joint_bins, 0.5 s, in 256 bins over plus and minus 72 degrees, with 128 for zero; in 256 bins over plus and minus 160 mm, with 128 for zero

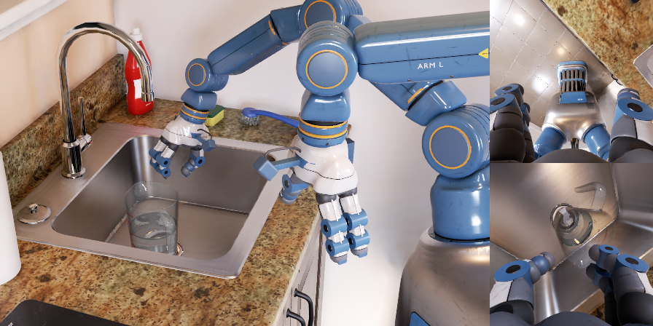R joints 68 39 11 73 4 40 -75, 365 -675 944, 37 -2 -93, 92 14 36, 42, tips 0 -33 116, 15 31 117, -15 32 117. L joints -37 29 -7 80 -14 82 124, 447 -6 1227, 0 0 -100, 0 -100 0, 115, tips 0 72 116, 15 -71 117, -15 -71 117. Torso joints 226. Camera 920 670 1766, -41 -77 -49, -88 47 0

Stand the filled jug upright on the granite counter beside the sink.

127 128 126 130 131 127 137 94 128 128 128 128 128 128 128 128 128 128 128 128 128 128 128 128 255 128 128 128 128 128 128 128 128 128 128
